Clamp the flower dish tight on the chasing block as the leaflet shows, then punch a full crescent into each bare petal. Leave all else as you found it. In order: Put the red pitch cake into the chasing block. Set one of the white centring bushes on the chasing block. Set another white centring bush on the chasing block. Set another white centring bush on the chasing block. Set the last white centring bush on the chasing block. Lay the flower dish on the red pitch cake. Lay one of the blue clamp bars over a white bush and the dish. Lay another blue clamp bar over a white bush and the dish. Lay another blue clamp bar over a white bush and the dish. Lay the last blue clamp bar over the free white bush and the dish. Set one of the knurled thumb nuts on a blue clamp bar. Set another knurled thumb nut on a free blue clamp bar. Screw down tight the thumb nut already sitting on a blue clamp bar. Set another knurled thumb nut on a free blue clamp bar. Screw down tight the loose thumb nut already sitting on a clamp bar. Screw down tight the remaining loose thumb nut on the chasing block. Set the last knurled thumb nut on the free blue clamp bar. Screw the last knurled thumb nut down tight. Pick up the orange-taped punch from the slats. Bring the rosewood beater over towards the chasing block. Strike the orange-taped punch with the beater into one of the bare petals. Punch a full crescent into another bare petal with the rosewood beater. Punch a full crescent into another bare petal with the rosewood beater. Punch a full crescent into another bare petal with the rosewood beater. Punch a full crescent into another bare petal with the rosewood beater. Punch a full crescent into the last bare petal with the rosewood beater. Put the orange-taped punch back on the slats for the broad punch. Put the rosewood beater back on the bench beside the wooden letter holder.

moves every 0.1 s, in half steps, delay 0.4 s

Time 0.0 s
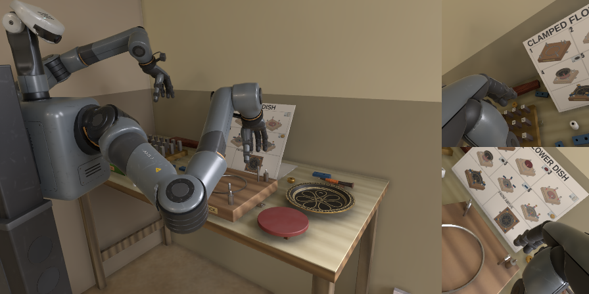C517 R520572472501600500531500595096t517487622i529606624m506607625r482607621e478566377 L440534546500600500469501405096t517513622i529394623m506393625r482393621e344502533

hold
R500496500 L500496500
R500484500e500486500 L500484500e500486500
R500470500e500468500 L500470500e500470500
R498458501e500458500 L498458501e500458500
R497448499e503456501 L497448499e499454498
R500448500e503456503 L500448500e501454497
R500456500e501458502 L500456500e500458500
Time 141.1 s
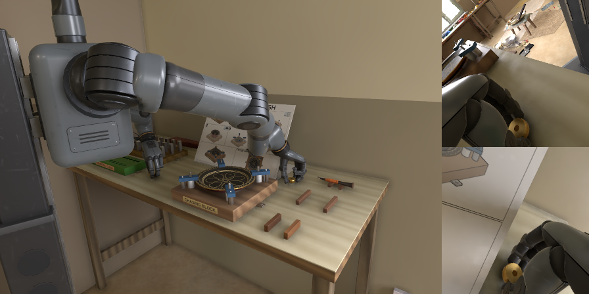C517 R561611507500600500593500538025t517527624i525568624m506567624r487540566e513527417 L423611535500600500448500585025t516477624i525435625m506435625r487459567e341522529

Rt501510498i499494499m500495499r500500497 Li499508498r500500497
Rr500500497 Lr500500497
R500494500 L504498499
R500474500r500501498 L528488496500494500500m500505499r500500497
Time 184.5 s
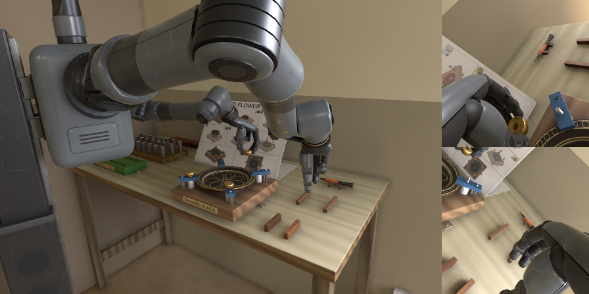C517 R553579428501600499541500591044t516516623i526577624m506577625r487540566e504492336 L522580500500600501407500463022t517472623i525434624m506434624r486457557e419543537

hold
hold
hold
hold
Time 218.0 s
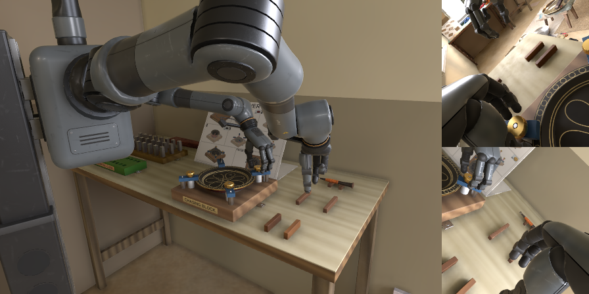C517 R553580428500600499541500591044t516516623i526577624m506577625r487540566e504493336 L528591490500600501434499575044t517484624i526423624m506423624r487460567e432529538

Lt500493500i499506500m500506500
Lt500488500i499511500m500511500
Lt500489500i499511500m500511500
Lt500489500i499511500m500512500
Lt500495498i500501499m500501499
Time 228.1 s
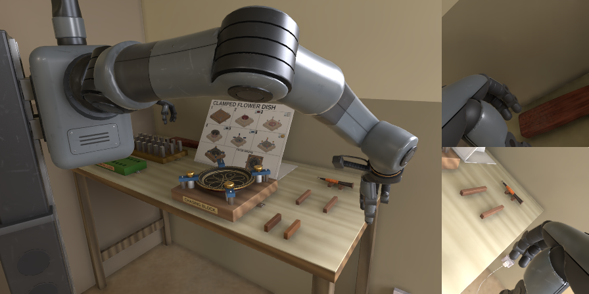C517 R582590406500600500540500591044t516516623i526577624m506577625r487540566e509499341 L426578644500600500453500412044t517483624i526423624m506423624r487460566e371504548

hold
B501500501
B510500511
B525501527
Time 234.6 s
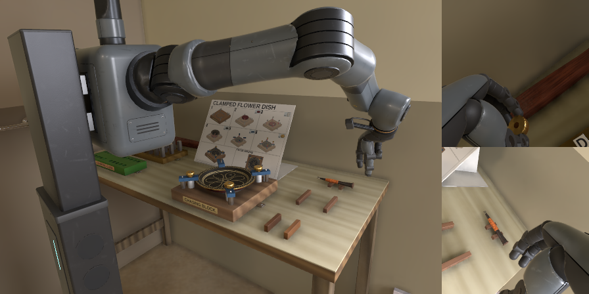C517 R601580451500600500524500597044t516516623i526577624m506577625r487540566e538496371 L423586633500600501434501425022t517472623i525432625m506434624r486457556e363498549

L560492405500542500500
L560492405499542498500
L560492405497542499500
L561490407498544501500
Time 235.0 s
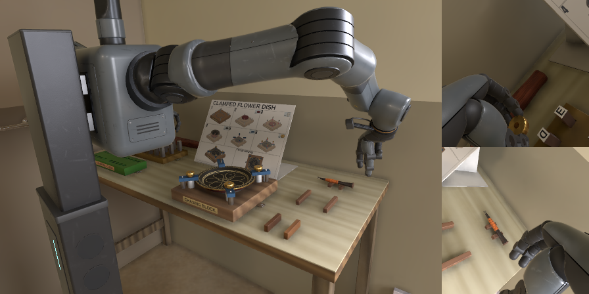C517 R601580451500600500524500597044t516516623i526577624m506577625r487540566e538496371 L436584612500600501414500449022t517472623i525433625m506434624r486457556e361491546

L561492407500542500500
L561492407500542500500
L558492406498542501500
L559490407497542499500
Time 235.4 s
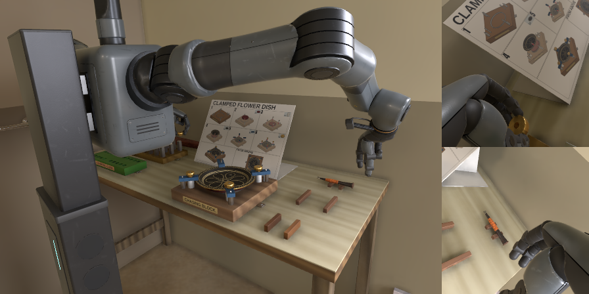C517 R601580451500600500524500597044t516516623i526577624m506577625r487540566e538496371 L449582592500600501402500478022t517472623i525433625m506434624r486457556e361489545

L556490406499540498500
L556490406500540500500e529532524
L558492406500542500500e540538529
R500500500 L559492407500542500500
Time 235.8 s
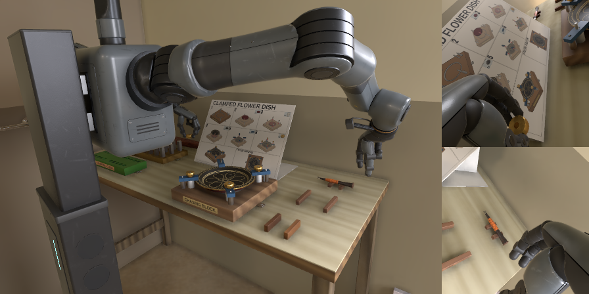C517 R601580451500600500524500597044t516516623i526577624m506577625r487540566e538496371 L462581572500600501401500510022t517472623i525433625m506434624r486457556e362492548

L557492408498540501500
L557490408498542501500
L557492408500546500500
L554494411500550500500
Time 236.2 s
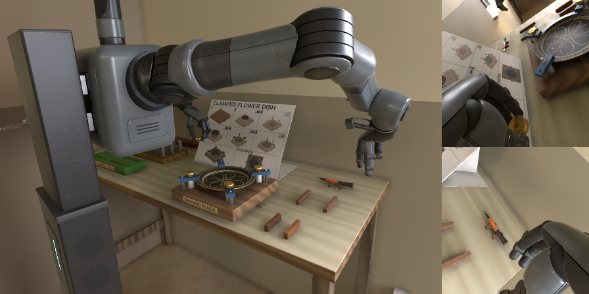C517 R601580451500600500524500597044t516516623i526577624m506577625r487540566e538496371 L474579551500600501408500540022t517472623i525433625m506434624r486457556e368500553

L552496418499544498500
L548502424497532499500e579538508
L533520444500516500500e556526504
L518532466
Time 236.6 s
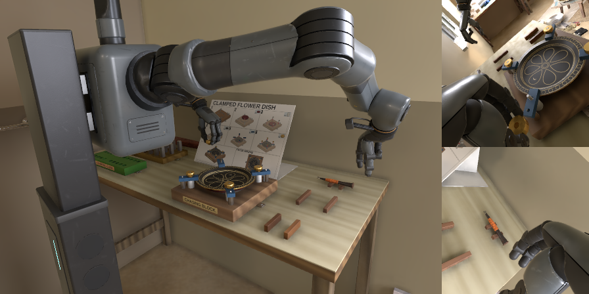C517 R601580451500600500524500597044t516516623i526577624m506577625r487540566e538496371 L486577532500600502427499568022t517472623i525433625m506434624r486457556e381512559

L507524485
Lt501490498i499508498m500504499
Lt501491498i499507498m500503499
Lt501492498
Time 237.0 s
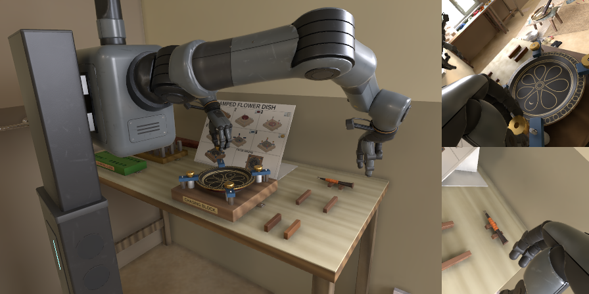C517 R601580451500600500524500597044t516516623i526577624m506577625r487540566e538496371 L495580517500600502442499582022t517472623i525433625m506434624r486457556e397520561

L500500500
L501504502497500499500i500506499
L499508503497500497500
L497510503499500496500
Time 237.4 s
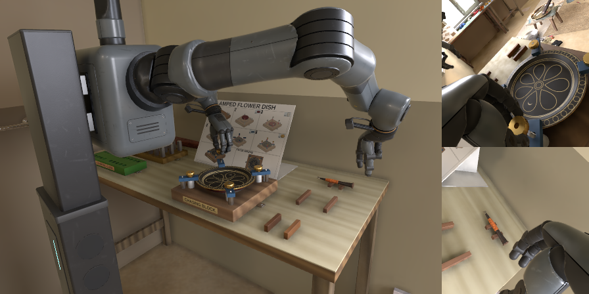C517 R601580451500600500524500597044t516516623i526577624m506577625r487540566e538496371 L496582516500600501442499581022t517473623i525433625m506434624r486457556e399522561

L497510503499500496500
L499512503497500497500
L501512502
L500510500499500498500
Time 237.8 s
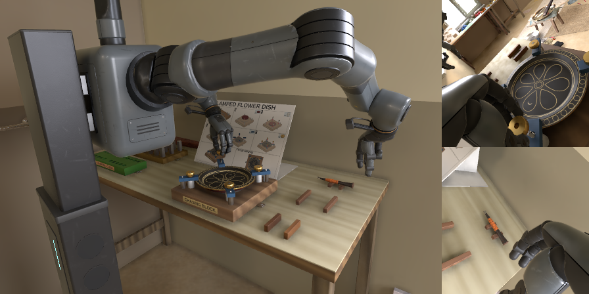C517 R601580451500600500524500597044t516516623i526577624m506577625r487540566e538496371 L496583517502600500442501581023t517473623i525433625m506434624r486457556e398523561

L498510501t502489498i499507498
L498510501t502488497m500504498
L500512500t502487497i499508497
L500514500
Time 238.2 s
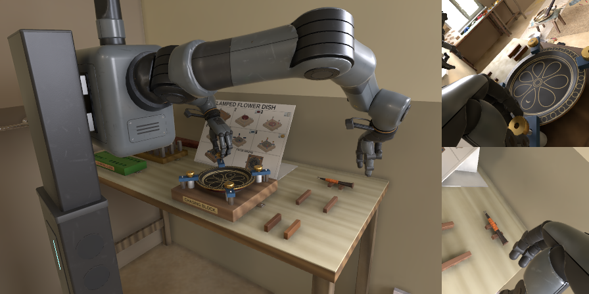C517 R601580451500600500524500597044t516516623i526577624m506577625r487540566e538496371 L496586517504600499442503581023t517473623i525433625m506434624r486457556e397524560

L500498500m500503499
hold
hold
hold
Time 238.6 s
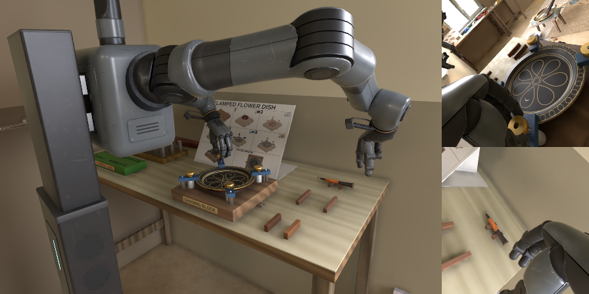C517 R601580451500600500524500597044t516516623i526577624m506577625r487540566e538496371 L496587517505600499442504581022t517473623i525433624m506435623r486457556e397525560

hold
hold
L499500498
L499500496501500497500
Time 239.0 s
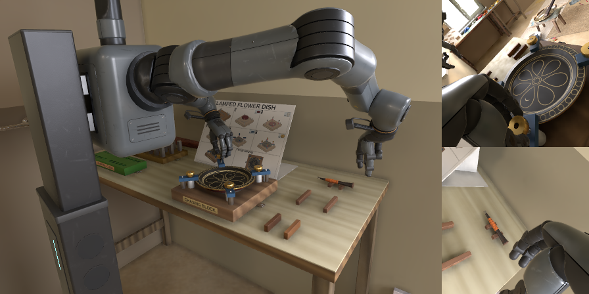C517 R601580451500600500524500597044t516516623i526577624m506577625r487540566e538496371 L496587517504600499442503581022t517473623i525433624m506435624r486457556e397525560

hold
hold
L500502500
L500506500
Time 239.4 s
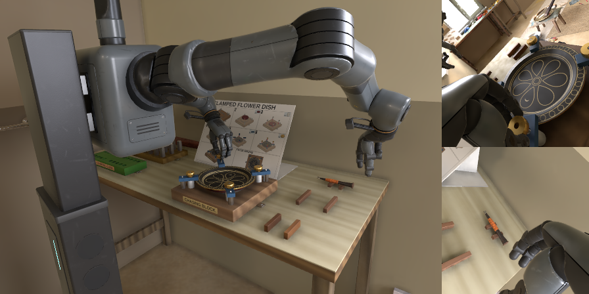C517 R601580451500600500524500597044t516516623i526577624m506577625r487540566e538496371 L496587517504600499442503581022t517473624i525433624m506435624r486457556e397525560

L500510500
L500512500
L500512500t501489498i500507499
Lt500495499i500503500m500501500
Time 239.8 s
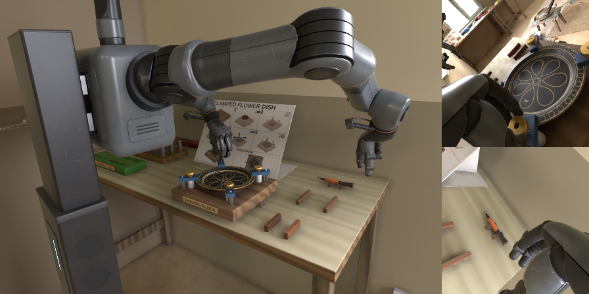C517 R601580451500600500524500597044t516516623i526577624m506577625r487540566e538496371 L496587517505600499442504581022t517473624i525433624m506435624r486457556e397525560

L499502498t500501500i500500499m500499500
Li500499500
Lt500502500i500498500m500499500
Lt500502500i500498500m500498500
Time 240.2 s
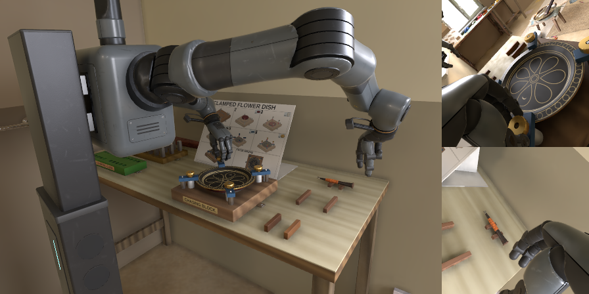C517 R601580451500600500524500597044t516516623i526577624m506577625r487540566e538496371 L496590517505600499442504581022t517472624i525433624m506435624r486457556e397526560

Lt500505500i500496500m500495500
Lt501511500i501490500m500489500r500501505
Lt501514500i501486500m500485500r500503506
Lt500511500i501490500r500502507
Lr500501505
Lr500500504
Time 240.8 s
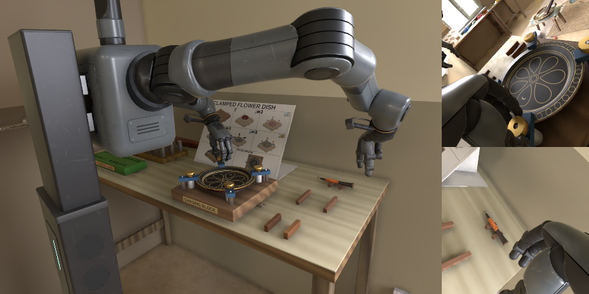C517 R601580451500600500524500597044t516516623i526577624m506577625r487540566e538496371 L496590517505600499442504581029t516476624i526430624m506431624r486457556e397526560

hold
hold
Lr500500501
hold
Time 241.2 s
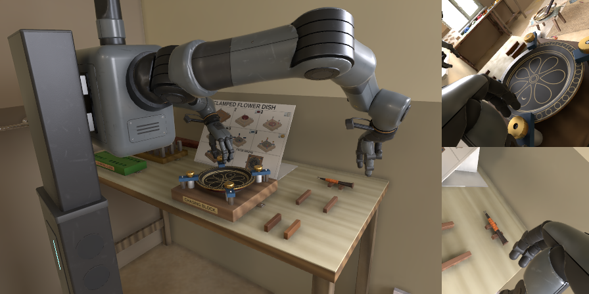C517 R601580451500600500524500597044t516516623i526577624m506577625r487540566e538496371 L496590517505600499442504581056t517489624i527417624m506417624r487460564e397526560

hold
L494500466501500504500
L493502437503500509500
L502500453
L517500488
L520500516
L521498531
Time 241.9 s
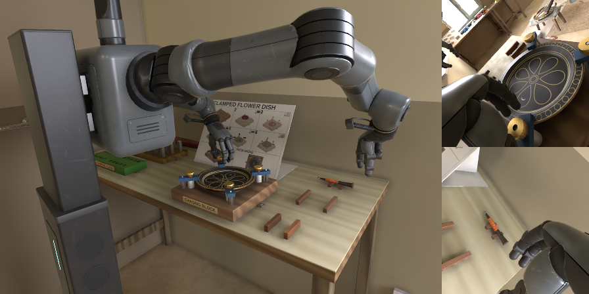C517 R601580451500600500524500597044t516516623i526577624m506577625r487540566e538496371 L495590514504600499442503581057t517490624i527417624m506417624r487460567e397527560

L531498527t496498500
L539500510t495496499
L540500488t496493499
L530500470t498491500
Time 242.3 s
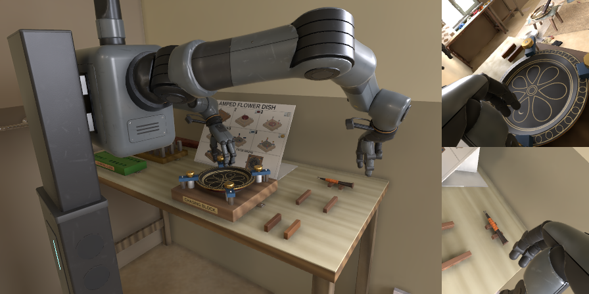C517 R601580451500600500524500597044t516516623i526577624m506577625r487540566e538496371 L497590509500600501441500581059t520492624i527417624m506417624r487460567e402529559

L507498459t501491500
L486498460t504493501
L469500473t505496501
L459502491t506500501
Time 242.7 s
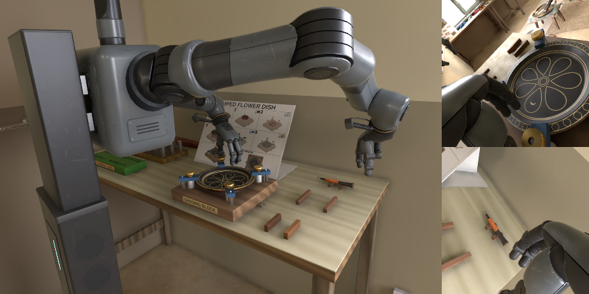C517 R601580451500600500524500597044t516516623i526577624m506577625r487540566e538496371 L504590512501600501441500581062t514495623i527417624m506417624r487460567e407530559

L460504514t505503500
R499500503 L471502531t503507500
R499500504 L491502541t500509500
L511500543t497511500e501486504
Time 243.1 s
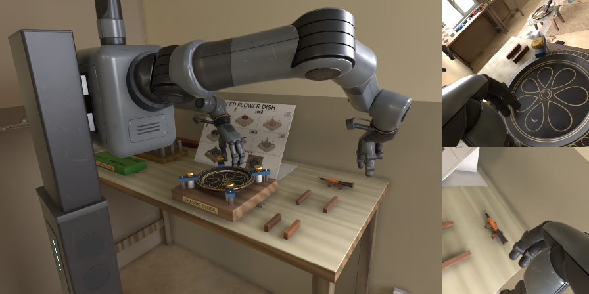C517 R601580450500600500524500597044t516516623i526577624m506577625r487540566e538496371 L503590505501600501442500582050t514483623i527417624m506417624r487460567e409531559

R502500499 L530500530t494510500
L543500515
L541500490t493499500
L530500470t495495500
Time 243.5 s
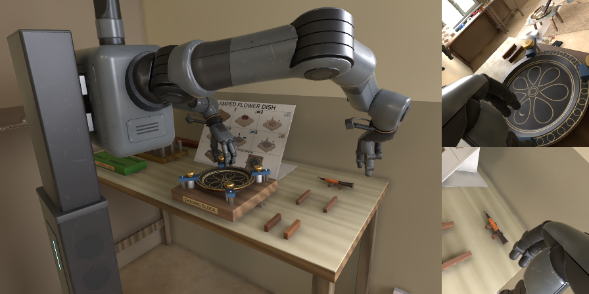C517 R601580451500600500524500597044t516516623i526577624m506577625r487540566e538496371 L497590508501600500442500581050t523484623i527417624m506417624r487460567e402529559

L507500459t498493500
L488500460t502491501
L469500471t506492501
L456500488t508496501
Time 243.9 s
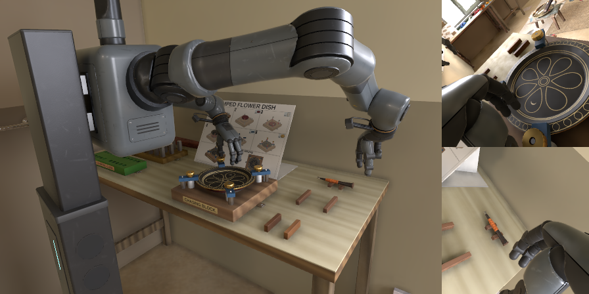C517 R601580451500600500524500597044t516516623i526577624m506577625r487540566e538496371 L504590512501600501441500581064t516498623i527417624m506417624r487460567e407529559

R496498501 L458502513t508502501
L469504532t505506501
R499500504 L489502542t502509501
L511500543t499510500
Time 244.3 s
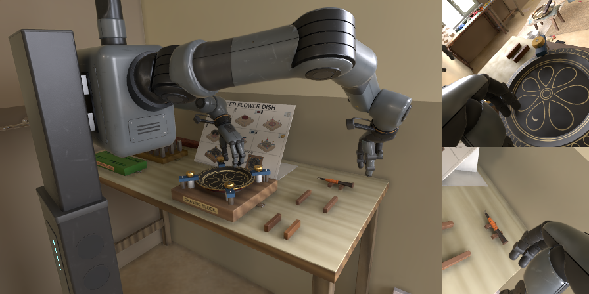C517 R601580451500600500524500597044t516516623i526577624m506577625r487540566e538496371 L504590505501600501442500582053t511486623i527417624m506417624r487460567e409531559

R503502501 L530500532t495509499
L543500513t494505499
L541500490t493499500
L528500471t495494500
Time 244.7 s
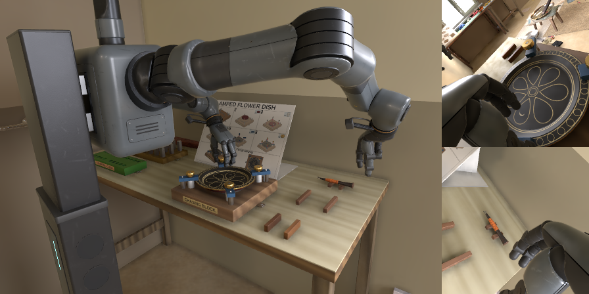C517 R601580451500600500524500597044t516516623i526577624m506577625r487540566e538496371 L497590508501600500442500581051t523485624i527417624m506417624r487460567e402529559

R501500496 L509500459t498492500
L489498457t501490500e506498500
R497498499 L469500471t504491501e484494503
L455500486t509493501
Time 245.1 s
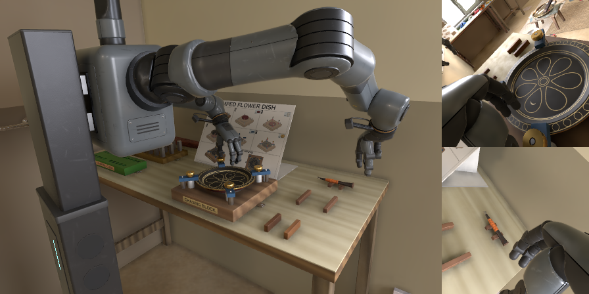C517 R601580451500600500524500597044t516516623i526577624m506577625r487540566e539496371 L504590512501600501441500581066t517499623i527417624m506417624r487460567e407530559

L455500511t509500501
R496496501 L468502530t507505501
R499498504 L489502542t504509501
L509500544t500512501
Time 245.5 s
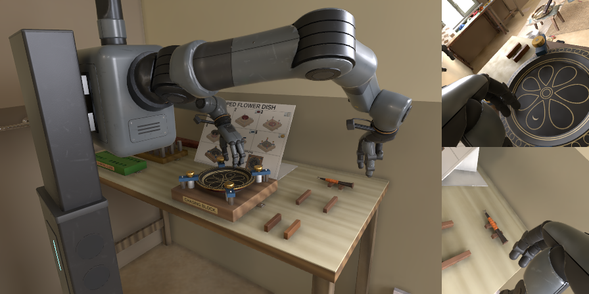C517 R602580451500600500524500597044t516516623i526577624m506577625r487540566e538496371 L504590505501600501443500582053t509486622i527417624m506417624r487460567e409530559

L530502536t495515501
R501502502 L542502523t494518500
L543502508t487519500
L541504496t481517500
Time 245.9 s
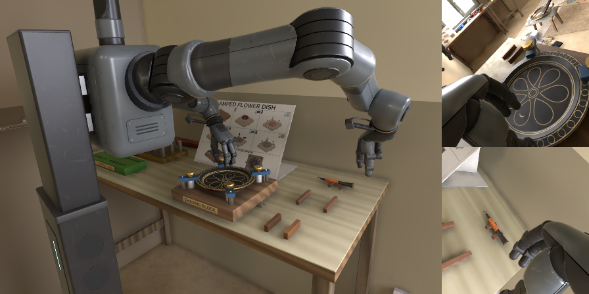C517 R601580450500600500524500597044t516516623i526577624m506577625r487540566e538496371 L497590508501600500442500581046t524479623i527417624m506417624r487460567e403528560

L527502486t477513499
L508502480t475507499
L485500482t474501499
R504502499 L467500490t477494500
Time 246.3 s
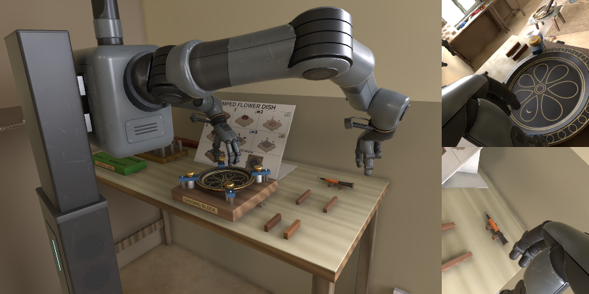C517 R600579450501600500524500597044t516516623i526577624m506577625r487540566e538496371 L501590509500600500440500580055t537488623i527417624m506417624r487460567e407529559

L456500513t481491499
L454500539t492497500i500503501m500502501
R499500503 L478500565t503495500i500505500m500508500
L507500574t508490501m500510500
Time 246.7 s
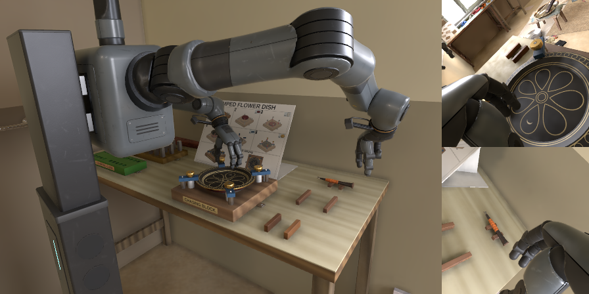C517 R601580451500600500524500597044t516516623i526577624m506577625r487540566e538496371 L501590503500600500440500580070t524503623i527417624m506417624r487460567e408531559

L515500550t507488501i500505500m500505500
Lt503489500i500505500m500504500
Lt501496500i500505500
Lt501495500i499506500m500504500
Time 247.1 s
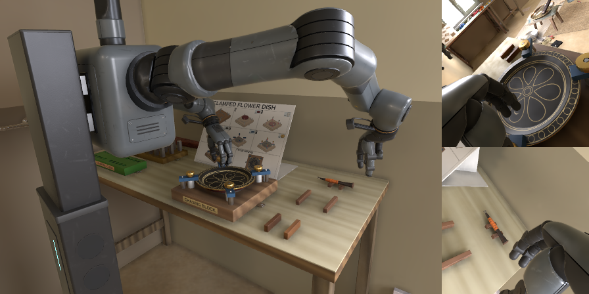C517 R601580450500600500524500597044t516516623i526577624m506577625r487540566e538496371 L494590510501600501441500581059t509495623i527419625m506419625r487460567e399527560

R498498501 Lt501491500i499510500m500509500
Lt500489500i499512500m500512500
Lt500489500i499508500m500510500
Lt500496500i500501500m500500499
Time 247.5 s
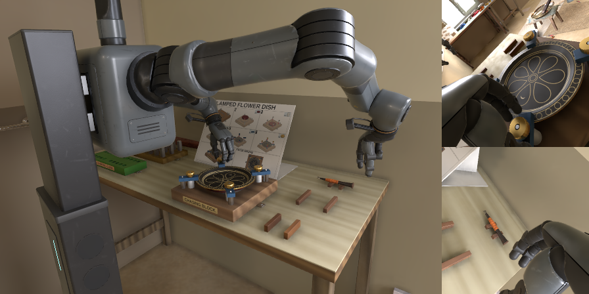C517 R601580451500600500524500597044t516516623i526577624m506577625r487540566e538496371 L496590516501600501442500581039t516482623i526425625m506426624r487460567e399526560

Lt501486496i499507497m500505497r500500498
Lt503471488i499515494m500513493r500500497
Lt505461482i498521492m500519491
Lt505463483r500500497
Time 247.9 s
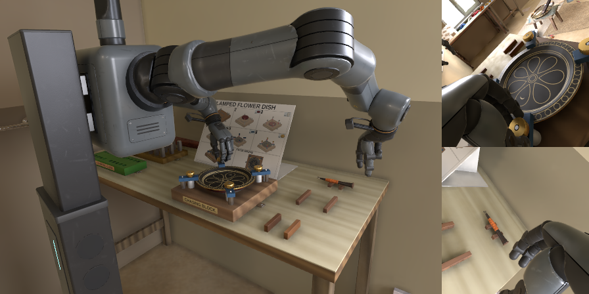C517 R601580451500600500524500597044t516516623i526577624m506577625r487540566e538496371 L496590516501600500442500581023t517475624i525435625m506435625r487460567e399526560

Lt505462483i498523492m500520492r500500497
Lm500520491r500500497
Lr500500497
hold
